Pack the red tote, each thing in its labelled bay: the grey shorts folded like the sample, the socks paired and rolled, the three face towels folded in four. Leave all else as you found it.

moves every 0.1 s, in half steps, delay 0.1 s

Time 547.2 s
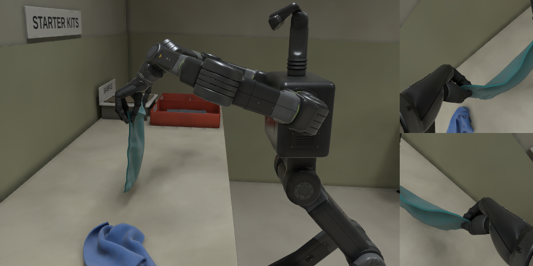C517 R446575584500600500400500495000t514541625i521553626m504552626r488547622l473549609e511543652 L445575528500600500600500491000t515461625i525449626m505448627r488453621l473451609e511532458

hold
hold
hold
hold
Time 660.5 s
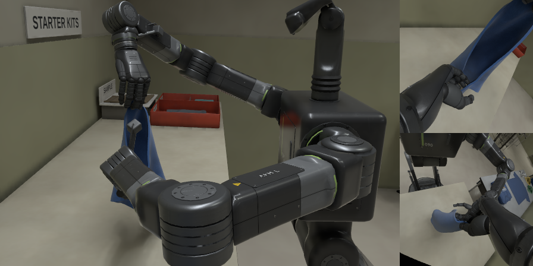C517 R459552480488597519553522418000t518538625i522552626m504550625r487547622l473549609e499533536 L470600465558551564581473447028t515475624i521431625m504432625r488431622l473429609e500563353

hold
L503504499t500497500i500502500m500502500r500502500l500502500
L503508497t500494500i500504500m500505500r500505500l500505500
L504514495i500504500r500505500
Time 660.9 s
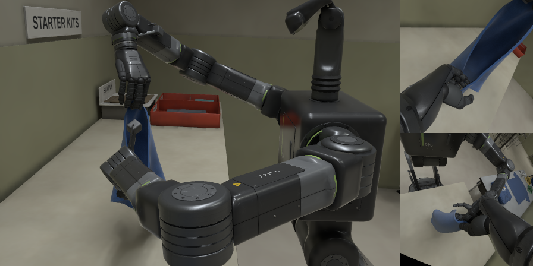C517 R459552480488597519553522418000t518538625i522552626m504550625r487547622l473549609e499533536 L470600465558551564581473447027t515474624i521432625m504432625r488432622l473430609e500563353

L504514495t500495500i500505500m500505500r500505500l500505500
L504510495t500496500i500505500m500505500r500505500l500505500
Lt500496500i500505500m500505500r500505500l500505500
Lt500496500i500505500m500505500r500505500l500505500
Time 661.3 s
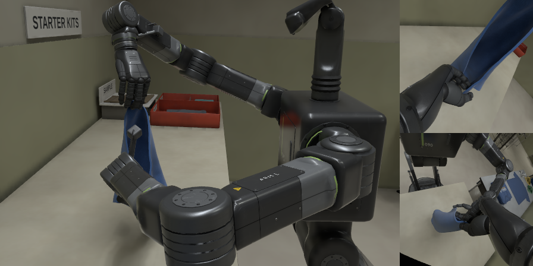C517 R459552480488597519553522418000t518538625i522552626m504550625r487547622l473549609e499533536 L470603464558551564581473447013t515467624i521439625m504439625r488439622l473437609e501565352

Lt500496500i500505500m500505500r500505500l500505500
Lt500495500i500505500m500505500r500505500l500505500
Lt500495500i500505500m500505500r500505500l500506500
Lt500495500i500505500m500505500r500505500l500506500
